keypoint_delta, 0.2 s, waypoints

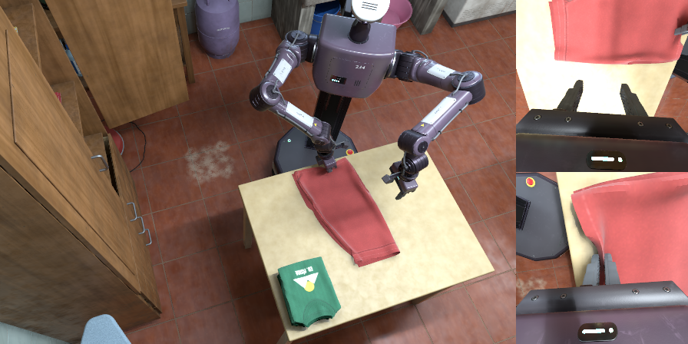R 373 1702 903, 27 96 -7, 29 -15 -95, 8. L 557 1443 684, -1 100 0, -30 0 95, 60. Base. Camera 2505, 3 89 46, 100 -3 0

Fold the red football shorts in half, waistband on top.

R496500514503499488500498496 L500499501500501500500501500 B500500500
